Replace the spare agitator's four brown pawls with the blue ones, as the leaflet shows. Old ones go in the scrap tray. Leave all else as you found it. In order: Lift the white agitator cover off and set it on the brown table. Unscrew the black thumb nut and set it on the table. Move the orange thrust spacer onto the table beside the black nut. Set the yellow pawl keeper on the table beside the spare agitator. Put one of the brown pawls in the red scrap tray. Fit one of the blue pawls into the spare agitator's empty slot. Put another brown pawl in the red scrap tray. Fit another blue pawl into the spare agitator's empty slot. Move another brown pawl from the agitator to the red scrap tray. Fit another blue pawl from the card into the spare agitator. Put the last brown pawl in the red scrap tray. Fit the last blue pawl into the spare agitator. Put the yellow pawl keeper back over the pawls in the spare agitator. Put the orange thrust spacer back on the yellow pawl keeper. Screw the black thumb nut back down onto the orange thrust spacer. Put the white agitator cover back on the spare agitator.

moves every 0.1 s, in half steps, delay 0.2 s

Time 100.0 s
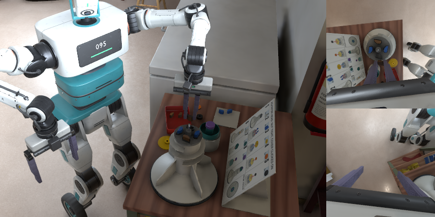C541 R418725431500600500572500570128e350631450 L530712486500600500403500524022e540647563

L486544575500536500500
L484544574500536500500
L486546572502536501500
L486548572502536501500
L486550572502536501500
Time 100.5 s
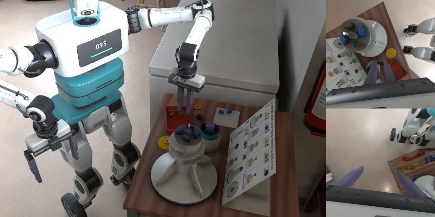C541 R418725431500600500572500570128e350631450 L526723507500600499417501556022e547653581

L487550570502534501500
L488552569502534501500e502520554
L487554566501536498500
L487556563500536500500
L487560563502536501500
